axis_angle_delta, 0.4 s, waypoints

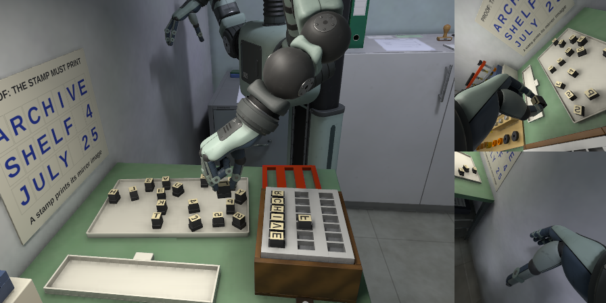R 282 -139 251, 0 0 -100, 100 0 0, 81, tips 13 -10 103, 18 89 104, 3 90 105, -11 90 102. L 402 476 126, 2 0 -100, -98 21 -2, 7, tips 13 -25 104, 13 -51 105, 6 -38 53, -8 -36 47. Base. Camera 547 906 425, -30 -83 -47, -93 37 -5

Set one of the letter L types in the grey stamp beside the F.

right position: 0.0 0.0 0.0
left position: -8.1 5.8 -0.1; rotation: 0.03 0.02 -1.00 12.8; gripper: 0.0; thumb: 0.1 -1.1 -0.3; index: 0.2 1.1 -0.4; middle: 0.0 0.1 0.1
base: 0.0 0.0 0.0
